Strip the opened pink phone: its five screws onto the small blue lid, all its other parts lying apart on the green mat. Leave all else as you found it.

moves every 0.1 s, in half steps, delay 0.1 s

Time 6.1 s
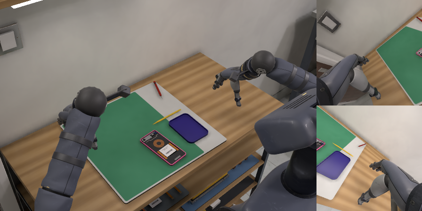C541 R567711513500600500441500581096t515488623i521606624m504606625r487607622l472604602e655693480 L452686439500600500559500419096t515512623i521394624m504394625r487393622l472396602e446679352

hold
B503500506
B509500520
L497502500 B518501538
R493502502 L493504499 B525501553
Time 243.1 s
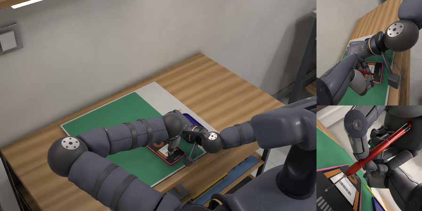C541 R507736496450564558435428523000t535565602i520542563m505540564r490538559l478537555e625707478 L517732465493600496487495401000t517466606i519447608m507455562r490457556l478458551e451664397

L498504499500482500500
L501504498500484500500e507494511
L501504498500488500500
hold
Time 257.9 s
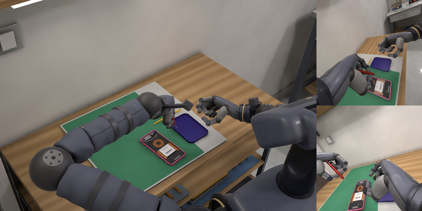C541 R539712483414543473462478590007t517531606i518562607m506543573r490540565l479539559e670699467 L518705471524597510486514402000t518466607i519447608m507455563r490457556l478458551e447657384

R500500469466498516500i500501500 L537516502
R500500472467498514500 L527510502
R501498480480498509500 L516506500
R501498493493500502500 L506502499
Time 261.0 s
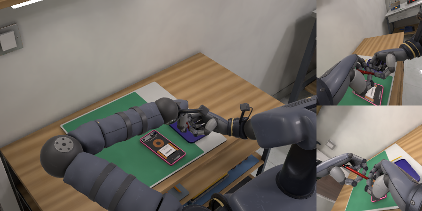C541 R528714471410522463462500592000t517536607i519553609m506543575r490540566l479539559e660714467 L527710472524597510486514402000t518466606i519447608m507455563r490457556l478458551e450657391

Rt501510494i502491493l501500497
Rm500500497r500500497
Rt501511494i501489493m500500497r500500497l501501498
Rm500500497l501500498
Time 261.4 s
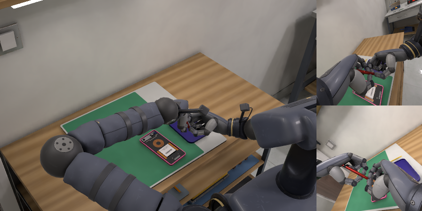C541 R528714471410522463462500592000t517537606i520552607m506543571r490540563l479539557e660714467 L527710472524596510486514402000t518466606i519447608m507455563r490457556l478458551e450657391

Rm500500497r500500497l500500498 Lt499499499i501503498m500501501r500500501l500500501
Rt503511494m500500497r500500497l500500498 Li501504498m500501502r500501501l500500502
Rm500500497l500500498 Lt499498498i501504497
Rm500500497r500501497l500501498 Li501505497m499500500
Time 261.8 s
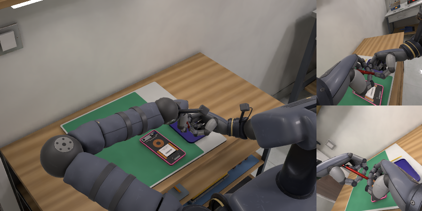C541 R528714471410522463462500592000t516537606i519552607m506543568r490540560l479540554e660714467 L527710472524597510486514402000t518466606i519447608m507456564r490457557l478459552e450657391

Rm500500497l500501498 Lt500498499i501504498
Lt500499499
Li500503498m500500501r500500501l501501500
Rt501506497i501495497 Lm501500502l501501501
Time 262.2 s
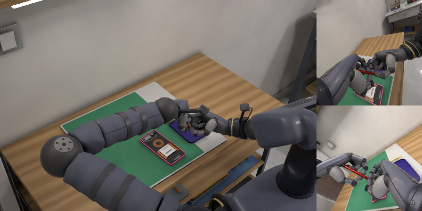C541 R528714471410522463462500592000t517537606i519551607m507543564r490541557l478541552e660714467 L527710472524597510486514402000t517466606i520447608m506456564r490458557l478458553e450657391

Rt500499500i500499500m500500501l500500501
Rt500498500i500501500
Rt500497500i500503500
Rt500496500i499504500 Lt500498499i501504498
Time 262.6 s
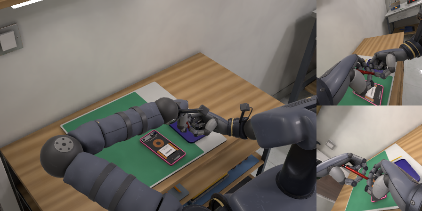C541 R528714471410522463462500592000t517536606i519552608m507543564r490541557l478541552e660714467 L527710471524597510486514402000t517466606i519447608m507456566r490458559l479459553e450657391

Rt501493501i499510500m500500502r500499502l500500501 Lm500500499l500500499
Rt501496500m500500506r500499504l501498503 Lt500497498m500500498r499500499l500499499
Rt500499500m500500506l501498503 Lt500496498i501506498r499499498
Rm500500506r500500506l501498503 Ll500499499
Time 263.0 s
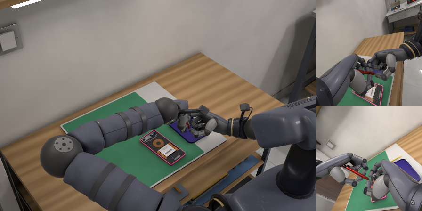C541 R528714471410522463462500592007t518530606i518561608m507543567r490540559l478540553e660714467 L527710472524597510486514402000t517466606i519447608m507456565r490458558l479459553e450657391

Rm500500504l501499503
Rt500501500l500500502
Rr500500502l500500502
R498498499m500500501
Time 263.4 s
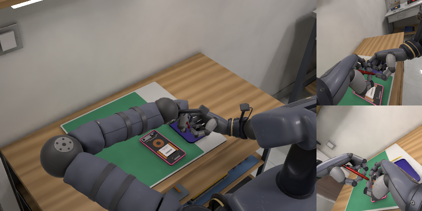C541 R528714471410522463462500592007t517531606i518563608m507543573r490540564l479538557e660714467 L527710472524597510486514402000t517466607i519448608m507456564r489457557l478458552e450657391

R498496499l500500501
R498496499l500501501
R498498499
hold
